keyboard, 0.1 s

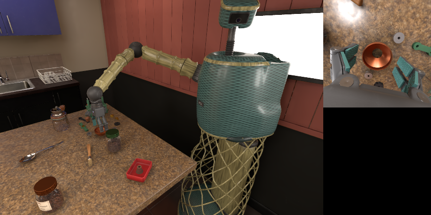R -398 580 971, 0 100 -1, -66 1 75, 99. Base. Camera 637, 0 41 91, 100 0 0

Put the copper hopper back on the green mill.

> a1 f7
